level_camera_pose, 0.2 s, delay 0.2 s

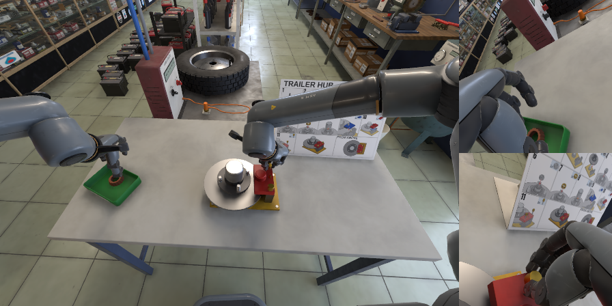R 133 517 399, -1 100 -1, 74 2 67, 10, tips 16 35 123, 25 61 124, 6 61 124, -13 42 57. L -320 444 350, 0 100 1, 29 1 -96, 29, tips 18 -16 108, 27 -78 109, 6 -44 75, -13 -40 66. Head -2 49. Camera 1481, 0 75 66, 100 0 0
R533629350499600499574502567010t500500500i500500500m500500500r500500500 L420611338500600501529501404029t500500500i500500500m500500500r500500500 E500500

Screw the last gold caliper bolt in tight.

R533629350499600499587501549000t508544473i498479490m500476486r500499501 Lt500501500
